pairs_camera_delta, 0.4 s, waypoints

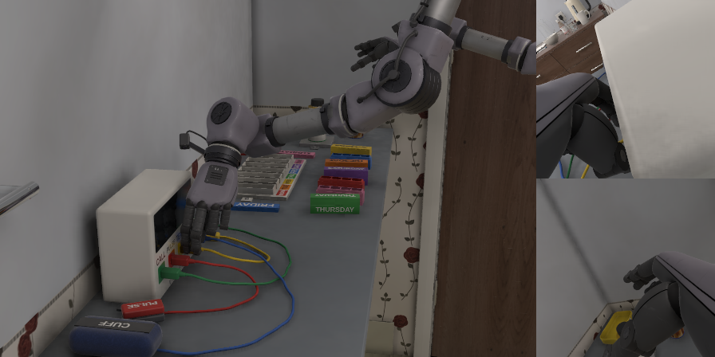R 233 -310 1879, -85 31 42, 22 -51 83, 96, tips 15 -12 123, 26 105 124, 5 106 125, -16 106 122, -40 102 103. L -123 108 1246, -14 95 27, 17 -25 95, 42, tips 15 -18 124, 23 -75 125, 5 -76 125, -11 -41 65, -27 -38 59. Base. Camera 541, -1 -95 -31

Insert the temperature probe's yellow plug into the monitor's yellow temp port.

R: position x=+0 y=+0 z=+0 | L: position x=+45 y=-40 z=-13 rotation rx=+1.4 ry=-1.2 rz=+6.1 grip=-2 thumb thumb_x=+0 thumb_y=+0 thumb_z=+0 index index_x=+0 index_y=+1 index_z=+0 middle middle_x=+0 middle_y=+1 middle_z=+0 ring ring_x=+0 ring_y=+0 ring_z=+0 little little_x=+0 little_y=+0 little_z=+0 | base forward=+0 left=+0 turn_left=+0.0
